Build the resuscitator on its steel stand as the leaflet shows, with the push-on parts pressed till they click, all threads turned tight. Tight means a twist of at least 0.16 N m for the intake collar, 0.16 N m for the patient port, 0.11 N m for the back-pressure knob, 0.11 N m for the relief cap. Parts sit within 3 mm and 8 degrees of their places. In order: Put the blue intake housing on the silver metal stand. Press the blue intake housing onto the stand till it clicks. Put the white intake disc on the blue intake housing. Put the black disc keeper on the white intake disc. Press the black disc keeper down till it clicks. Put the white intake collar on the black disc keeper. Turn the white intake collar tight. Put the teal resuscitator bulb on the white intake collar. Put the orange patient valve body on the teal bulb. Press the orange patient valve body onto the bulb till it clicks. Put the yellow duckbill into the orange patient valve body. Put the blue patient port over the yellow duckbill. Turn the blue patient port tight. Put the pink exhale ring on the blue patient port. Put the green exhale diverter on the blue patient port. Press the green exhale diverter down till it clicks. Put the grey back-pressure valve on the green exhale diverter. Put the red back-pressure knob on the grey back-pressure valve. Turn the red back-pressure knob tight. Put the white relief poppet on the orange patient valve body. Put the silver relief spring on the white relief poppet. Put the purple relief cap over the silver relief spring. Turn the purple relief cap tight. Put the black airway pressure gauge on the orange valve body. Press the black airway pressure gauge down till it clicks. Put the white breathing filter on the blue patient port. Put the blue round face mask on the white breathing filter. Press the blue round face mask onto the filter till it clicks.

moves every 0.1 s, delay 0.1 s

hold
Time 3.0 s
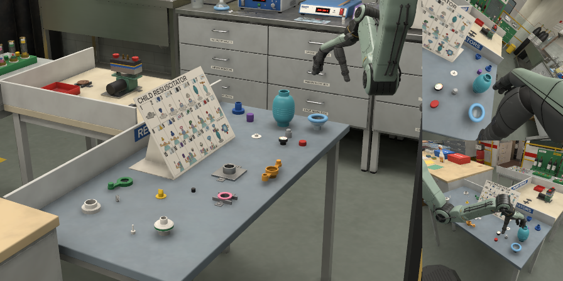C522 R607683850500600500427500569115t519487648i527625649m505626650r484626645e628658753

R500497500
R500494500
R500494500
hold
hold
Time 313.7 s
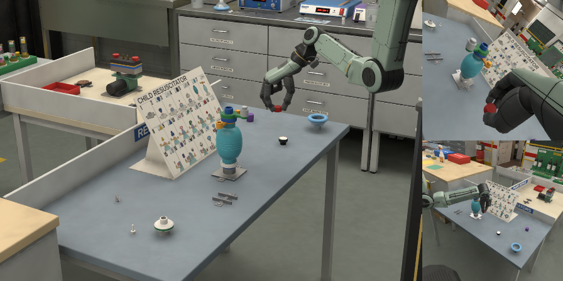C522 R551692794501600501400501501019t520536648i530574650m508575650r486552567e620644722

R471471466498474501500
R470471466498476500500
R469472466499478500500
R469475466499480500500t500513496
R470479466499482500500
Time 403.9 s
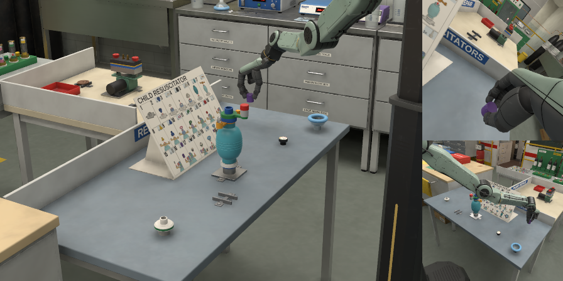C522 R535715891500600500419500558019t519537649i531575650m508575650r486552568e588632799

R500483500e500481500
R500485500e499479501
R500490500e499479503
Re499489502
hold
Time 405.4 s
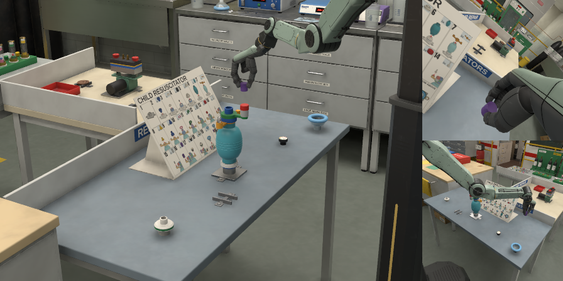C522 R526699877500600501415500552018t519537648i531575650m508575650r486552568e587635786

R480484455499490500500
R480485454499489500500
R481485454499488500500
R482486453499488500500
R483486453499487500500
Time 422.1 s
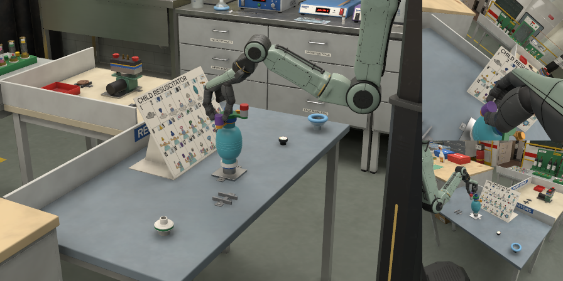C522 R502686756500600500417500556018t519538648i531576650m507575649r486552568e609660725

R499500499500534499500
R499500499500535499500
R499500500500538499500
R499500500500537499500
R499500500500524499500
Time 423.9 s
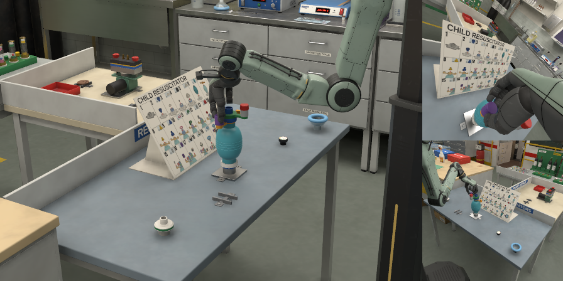C522 R502686755500600500484500599025t518535648i531580650m507579649r486552568e592658724

R502499501500464500500r500500501
R502498501500463500500t500498500r500498505
R501498500500464501500t500498501i500501500m501501501r500499506
R500499500500465501500r500499506
R500500500500467501500r500499506
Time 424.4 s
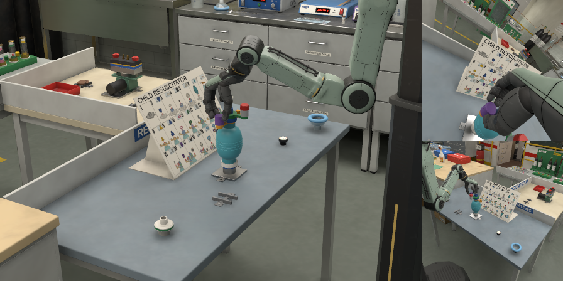C522 R502685756500600500431500572030t519531648i531581650m507581649r486550572e605660725

R501500501500468500500m500501500r500499505
R501499501500468500500r500499504
R500500501499468501500
R500501501499468501500
R500501501500467500500
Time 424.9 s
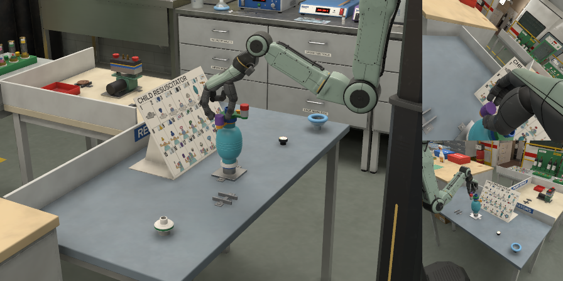C522 R502685756500600500402500518033t519530649i531582650m508582650r486549579e607660726

R500501501500466500500
R500501501500464500500t501501500m500499500
R500502501500461499500t501507499i500497500m500497499
R500501501500466499500t500502500i500498500m500498500
R499500501499482500500t501506499i500497500m500497499
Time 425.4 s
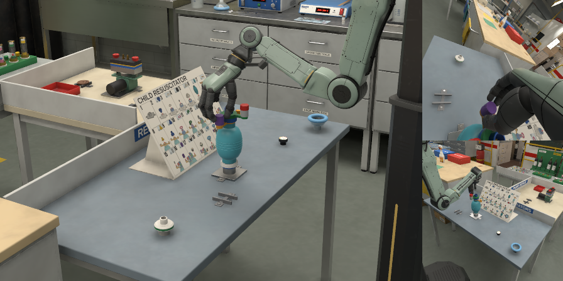C522 R502686756499600500412500452031t519532649i531582650m508581650r486549579e596658734

R500500500499495499500t500498500i500499500m500500501
hold
Rt500500501i500498500m500498500
Rt500503500i500495500m500494499
Rt500504500
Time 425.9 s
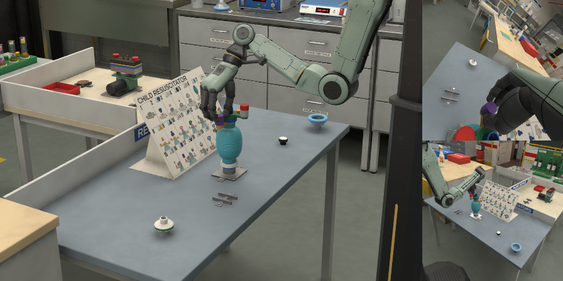C522 R502686756500600500421500438027t520533648i531579650m508580650r486549579e592657737

Rt500505500i499500500m500495500
Rt500506498i499498499m500499499
Rt501514496i499494498m500496498r500500497
Rt501515495i499491497m500495497
Rt501513497i499493498r500500496
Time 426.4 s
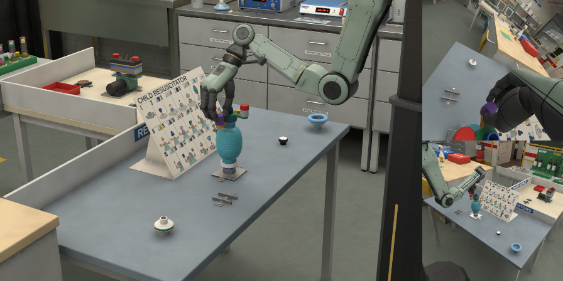C522 R502686756500600500421500438020t519537648i530577650m508576649r486549579e592657737

R500500500500506500500i499492498r500500497
R500500499501522500500r500500497
R501500499501535500500r500500497
R501500499500538501500t502515496i499492498m499494498r500501497
R500500499500536501500t503517495i499491498m499493498r500501497
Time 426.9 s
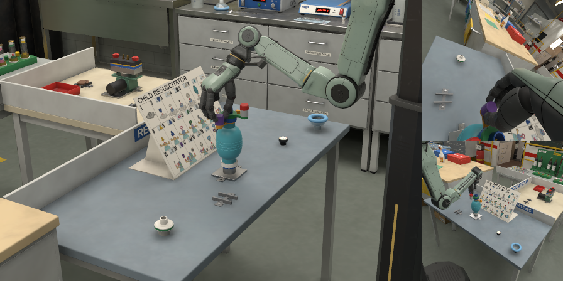C522 R502686756501600500407501464019t519537648i531576650m508575649r486549573e598659732

R500500499500534500500t503519494i499490497m499492497r500501497
R500500499501532500500t503519494i498489497m500491497r500501497
R500500499501532500500r500501497
R500500499500531500500i498489497r500501498
R499500499500531500500
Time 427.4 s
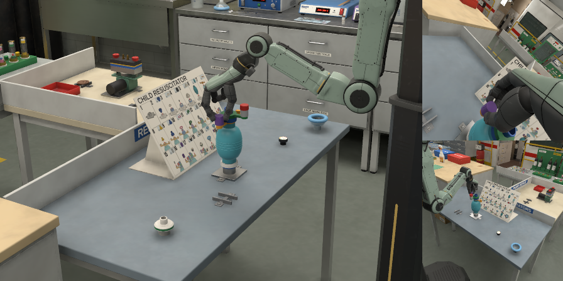C522 R502686756500600500404500528019t519538648i531576650m508575649r486551568e608660725

R499500500501531500500
R499500499501532500500
R499501499500534500500
R499501499500535500500
R499500500500537499500
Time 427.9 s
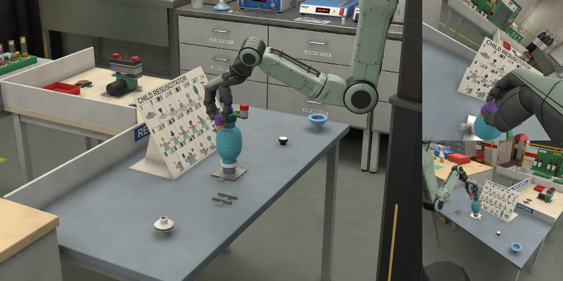C522 R502686756499600500444499583018t519538648i531576650m508575649r486551568e602659725

R499500500499538499500
R499501500499525499500
R499500500500509499500
R500500500
hold
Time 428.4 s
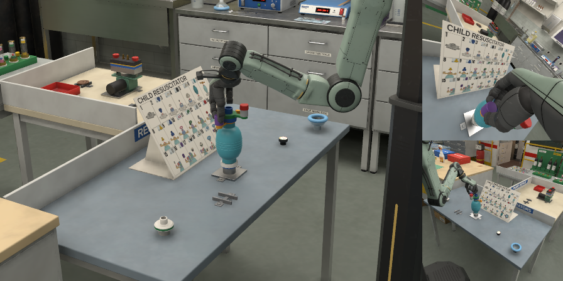C522 R502686755499600501484499599019t519537648i531576650m508575649r486551568e593658724

Rt503513497i499492498m500494498
Rt501505499i500497499m500498499
Rt499500500i500501500m500501500
Rt500500499
Rt500500499i500501500m500501500
Rt500499500i500501500m500501500
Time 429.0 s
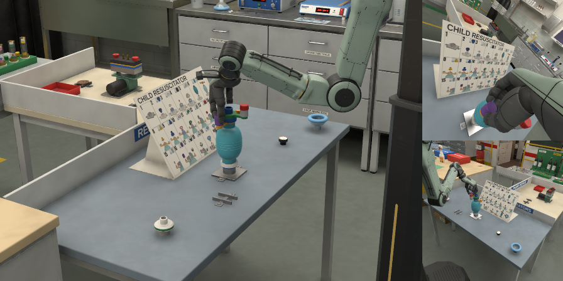C522 R502686755500600500484500599022t519535648i531577650m508576650r486551568e592658724

Rt500498500i500503500m500503500
Rt500497500m500504500
Rm500502500
Rm500501500r500499502
R500500500500498500500t501499500i500501500m500501500r500498506
R500500500500485500500t501498500i500502500m500503500r500499506
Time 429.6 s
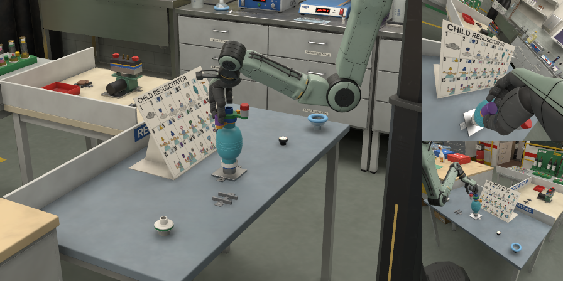C522 R502686755500600500484500599029t518532648i531580650m508580650r486551568e592658724

R501499500500469500500r500499507
R502499501500462500500r500499506
R502498501500463500500r500499505
R501498501500465501500r500499503
R500499500500466501500r500500502
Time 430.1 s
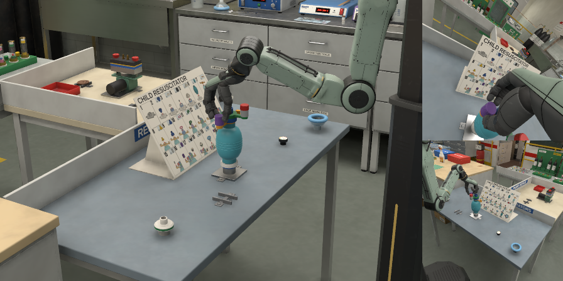C522 R502685756501600500432500573033t519530648i531582650m508582650r486548578e604659725

R501499500500467501500
R501500501500468500500
R501500501500468500500
R500501501499468500500
R500501501499468500500
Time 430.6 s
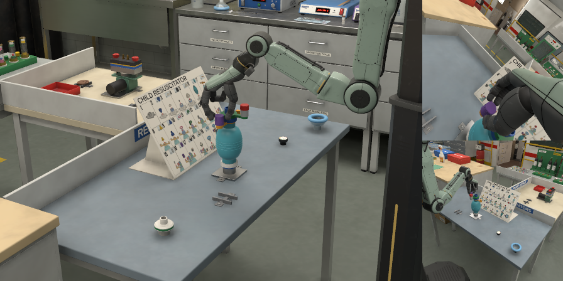C522 R502685756500600500402500519033t519530648i531582650m508582650r486549580e608660725

R500501501500466500500
R500501501500465500500i500498499m500499500
R500501501499463500500i500498500
R500501501499461500500t500499500i500499500m500500501
R500501501500472500500i500501500m501500500
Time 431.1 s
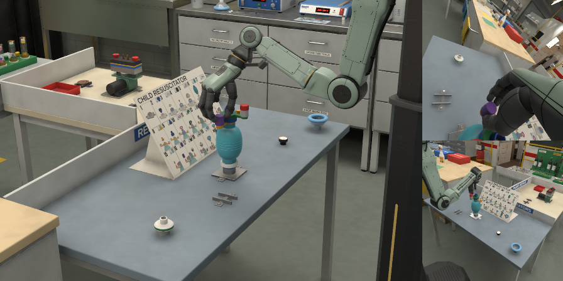C522 R502686756499600500412499453032t519530648i531581650m508582650r486549580e598658732

R499501500500488499500t501508499i499497499m500496499r500500499
Rt501515497i499493498m500492497r500500496
R501500500t501519496i499491498m499491497
Rt501512497i499494499m499495498r500500496
R500500500500501500500t501514496i499493498m499494498r500500497
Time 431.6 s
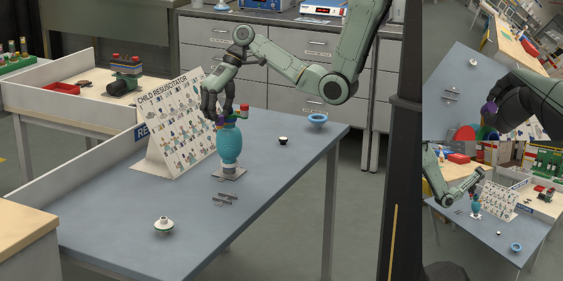C522 R502686756500600500422500438020t520538647i530577649m508577648r486549576e592657736

R500500500500513500500t501515496i499491498m500492498r500500497
R500500499500530500500r500501497
R501500499500537500500r500501497
R501500499500537500500t502516495i499491498r500501497
R500500499500535500500t503516495m500492497r500501497
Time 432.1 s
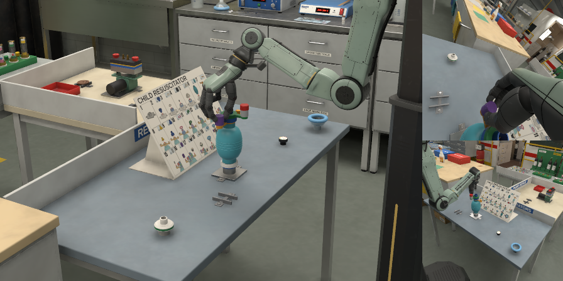C522 R502686756500600499401500483019t519538648i531576649m508576649r486550571e602659729

R499500499501534500500
R500500499501532500500r500501498
R500500499501531501500
R500500499501531500500
R499500499500531500500
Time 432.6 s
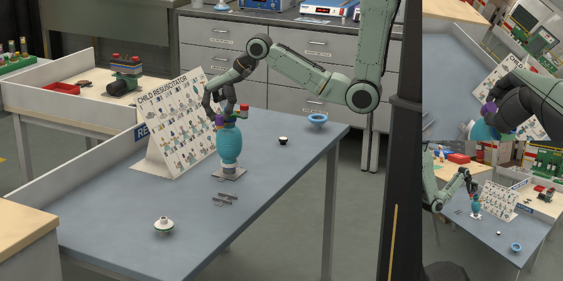C522 R502686756500600500408500538019t519538648i531576649m508576649r486551568e609660725

R499500500500531500500
R499500500500533499500
R499500499500534499500
R499501499500536499500t504517495r500501499
R499501500500539499500
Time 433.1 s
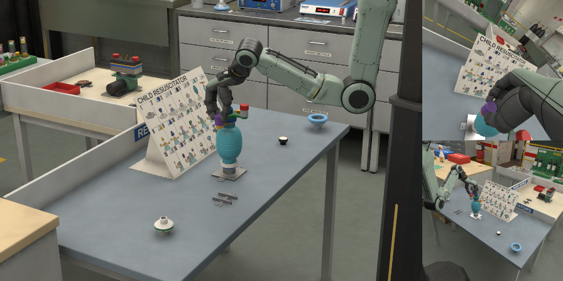C522 R502686756499600500448500585019t519538648i531575649m508576649r486551568e604659725

R499500500500534499500
R499500500500518499500
R499500500500505499500
hold
hold
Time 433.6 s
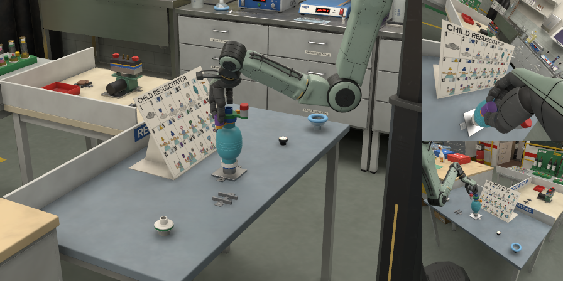C522 R502686755499600500484500599019t519538648i531575649m508576649r486552567e593658724

Rt503510498i499495499m500496499
Rt500502500i500499500m500499500
Rt500499500i500501500m500501500
hold
Ri500501500m500501500
Rt500500499i500501500m500501500
Ri500502500m500501500
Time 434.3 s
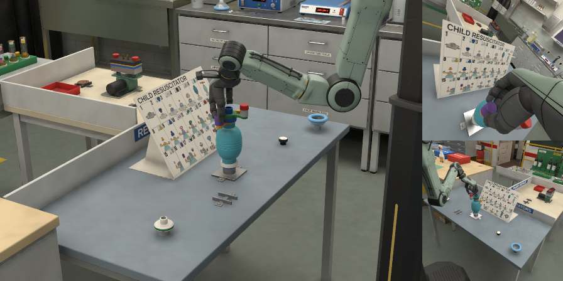C522 R502686755500600500484500599023t519535648i531577650m508578649r486552567e592658724

Ri500501500m500501500
R500500500500494500500t501498500i500502500m500503500
R500499500500478500500i500502500
R502499500500465500500
R502499501500462500500t500498501i500502500r500499502
R502499501500464501500r500498505
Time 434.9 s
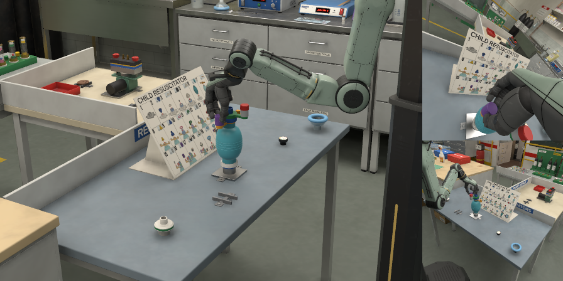C522 R502686755501600500449500586028t519533648i531580650m508581649r486552567e599659725

R501499501500466501500t500498500r500497508
R500499500500467500500t500499500i499501500m500501500r500497508
R500499500500467500500t500499500r500499506
R501499501500468501500m500501501r500500504
R501500501499468501500r500500503
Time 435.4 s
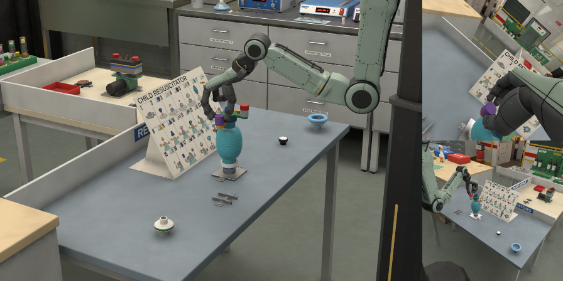C522 R502685756501600500407500538032t519531648i531582650m508582649r486548577e608660725

R500501501499468500500
R500501501500467500500
R500502501500466500500
R500501501500464500500t500502500i500498500m500498499
R500501501500462500500t501503500i500499500m500497499
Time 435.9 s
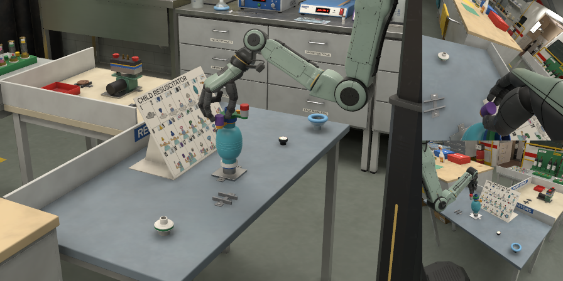C522 R502686756500600500403500475032t519531648i530582650m508582650r486548580e602659729

R500501501499464499500t501500500m500498500
R500501501499478499500t501503500i500499500m500498500
Rt501510498i500495499m500496499r500501497
Rt500502500i500499500m500499500r500501500
Rt500506499i500497500m500496499r500501498
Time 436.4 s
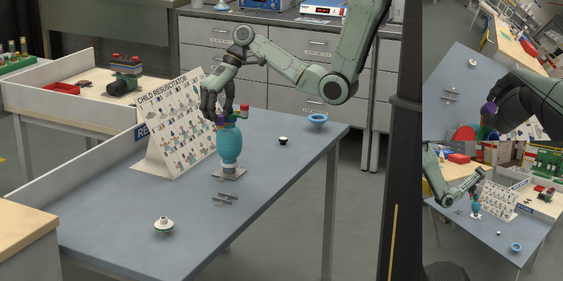C522 R502686756500600500421499438022t520536648i531579649m508578649r486549578e592657736

Rt501512497i499494498m500494498r500500496
R499500500500504500500t502517495i499491498m499492497r500500496
R500500500500519500500r500500497
R501500499500534500500t502516495i499491498m499492498r500500497
R501500498501538500500r500501497
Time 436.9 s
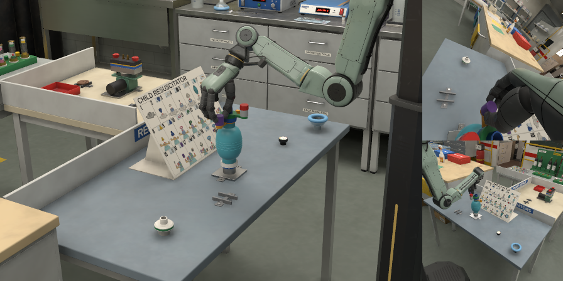C522 R502686756500600499411500455019t520538647i531578649m508575648r486549574e595658734

R500500499501536500500t502516495i499490497r500501497
R500500499500534500500r500501497
R500500499500533500500
R500500499501532500500t502517495r500501497
R500500499501531500500
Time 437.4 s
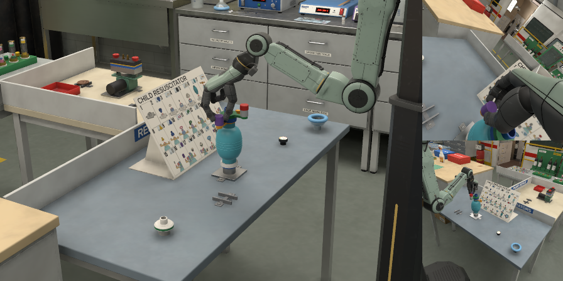C522 R502686756500600499402500520018t520538648i531577649m507574649r486550570e607660726

R499500499500531500500
R499500499500531500500
R499500500500532500500
R499500499500533500500
R499500499500535499500
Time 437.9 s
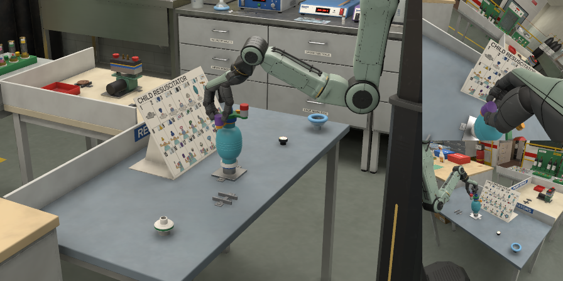C522 R502686756499600499431500572018t519538648i531577649m507574649r486551568e607660725

R499500499500537499500
R498500499500539499500
R499500500500528499500
R499500500500512499500
hold
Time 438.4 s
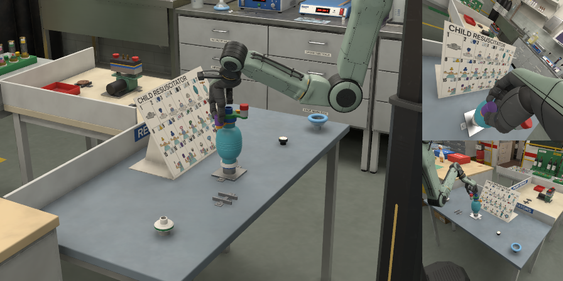C522 R502686755499600500484499599018t519538648i531576649m507574649r486551568e593658724

Rt504517495i498491498r500501499
Rt504515496i498492498m500494498
Rt502507498i499496499m500497499
Rt499500500i501500500m500501500r500499501
Rt499500500i501501500
Rt499500500m500501500
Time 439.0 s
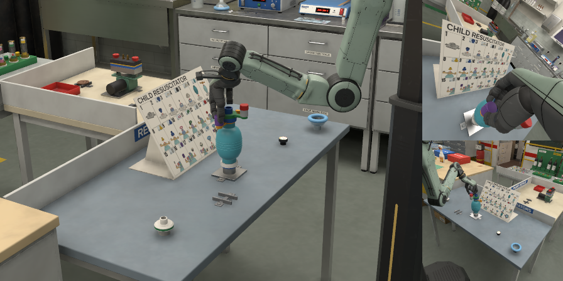C522 R502686755500600500484500599021t519536648i531577650m507575649r486551568e592658724

R500500500t500500499i500501500m500501500
Rt500499500i500501500m500502500
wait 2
R500500500500487500500t500498500i500502500m500502500
R500499500500470500500i500501500
R502499501500463500500
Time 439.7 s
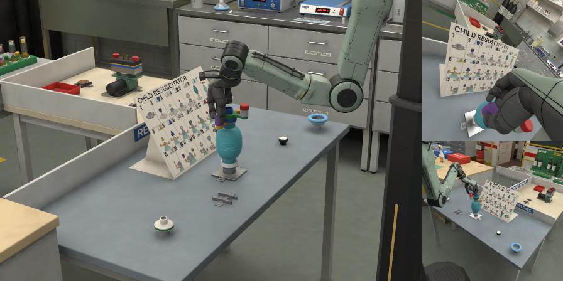C522 R501686755500600500463500593027t518533648i532580650m507579649r486551568e597659724

R502499501500463500500m500502500r500499502
R502499500500465500500t501498500i499501500m500502500r500498506
R501499500500466501500m501502500r500498507
R500499501500467501500i499502500r500499507
R501499501500468501500m501501500r500500506
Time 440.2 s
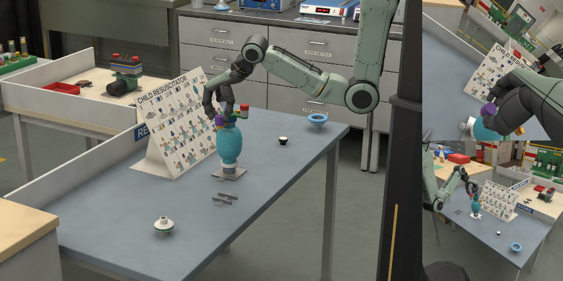C522 R502686756501600500417500555030t519531648i531581650m508581649r486549574e607660725

R501499501500468501500r500500504
R500501501500468500500t500499500
R499501501499467500500
R500501501499466500500r500500501
R500501501500466500500
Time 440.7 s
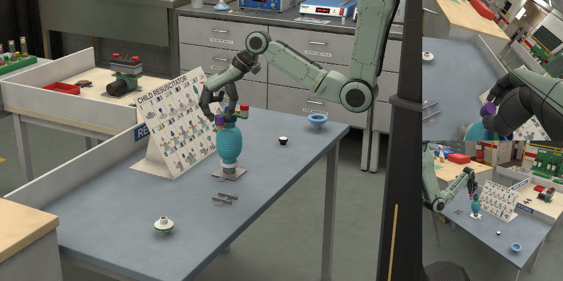C522 R502686756500600500400500496032t519531648i531582650m509582649r486549579e606660727

R500502501500464500500
R500502501500461499500t501505500i500498500m499498500r500500499
R500501501500469499500t500501500r500499500
R500500500499485499500t501504500m500498500r500500499
Rt501511498i499494499m500494499r500500497
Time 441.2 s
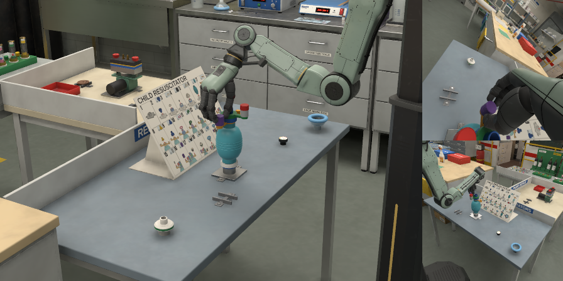C522 R502686756500600500421500438028t519533648i530580650m508580649r486548579e592657736

R501500500500500500500t502518495i499491498m500491497
Rt501513497i499493498m500494498r500500496
Rt501515496i499493498m500494498r500500497
R499500500500510499500t501514496r500500497
R500500499500526499500t501516495i499491498m499492497r500501497
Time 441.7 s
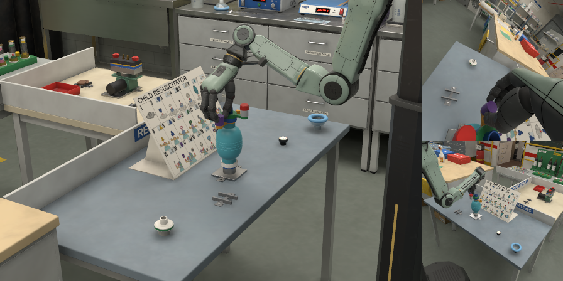C522 R502686756500600500420500440020t520538648i530577649m508577649r486549575e592657736

R501500499500536500500r500501497
R501500499500538501500r500501497
R500500499501536501500
R499500499501533500500r500501497
R499500499500532500500
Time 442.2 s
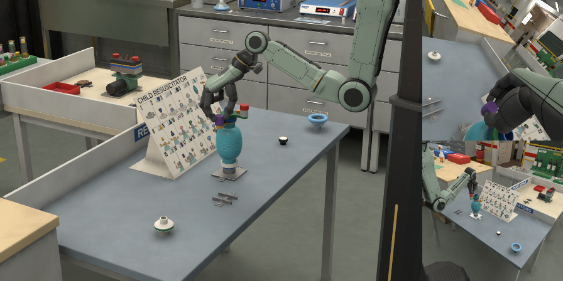C522 R502686756500600500400500501020t519538648i530576649m507577649r486550570e604659728

R500500500500531500500
R500500500501531500500t503517495r500501498
R499500499501531500500
R499500499500531500500
R499500500500533500500
